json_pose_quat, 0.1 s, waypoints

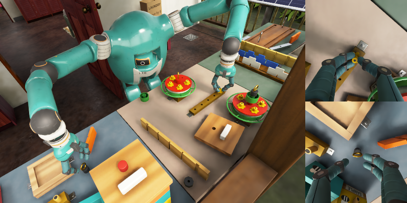R 585 -489 72, 3 0 -100, -76 65 -2, 34, tips 0 -26 146, 12 25 146, -12 25 146. L 514 229 36, -1 1 -100, 76 65 0, 5, tips 0 11 145, 12 -11 146, -12 -11 146. Base. Camera 996 -331 654, -67 25 -70, 44 89 -10
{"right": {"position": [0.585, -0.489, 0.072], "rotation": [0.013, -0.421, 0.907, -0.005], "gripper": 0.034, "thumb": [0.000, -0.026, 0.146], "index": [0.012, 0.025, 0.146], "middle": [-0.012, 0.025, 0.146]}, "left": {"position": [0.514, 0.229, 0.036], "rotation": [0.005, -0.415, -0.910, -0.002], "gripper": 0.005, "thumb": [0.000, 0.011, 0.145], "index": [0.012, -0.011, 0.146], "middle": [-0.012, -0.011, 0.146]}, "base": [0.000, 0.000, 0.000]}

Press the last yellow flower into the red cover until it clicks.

{"right": {"position": [0.584, -0.489, 0.072], "rotation": [0.013, -0.417, 0.909, -0.005]}, "left": {"position": [0.514, 0.229, 0.040], "gripper": 0.000, "thumb": [0.000, 0.006, 0.143], "index": [0.012, -0.006, 0.144], "middle": [-0.012, -0.006, 0.144]}}
